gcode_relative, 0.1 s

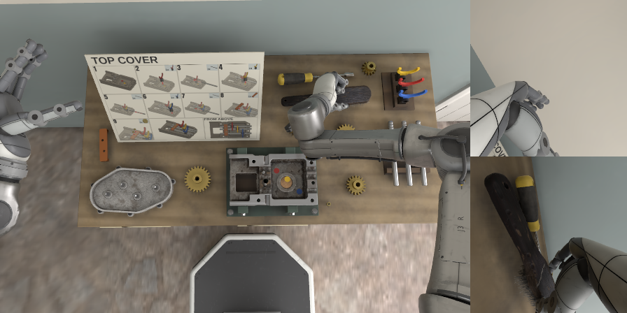R 678 -249 55, 4 -74 -67, 100 4 1, 30, tips 13 17 134, 18 77 136, 7 49 67, -11 47 60. L 549 348 509, 60 -80 9, -80 -60 3, 104, tips 9 10 133, 25 -112 135, 7 -113 135, -11 -113 131. Base. Camera 318 53 1051, 18 1 -98, -1 -100 -1

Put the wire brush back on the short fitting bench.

T1 G91 G1 X0.2 Y0.6 Z-6.0 A-0.2 B-0.3 C-0.2 S14.8
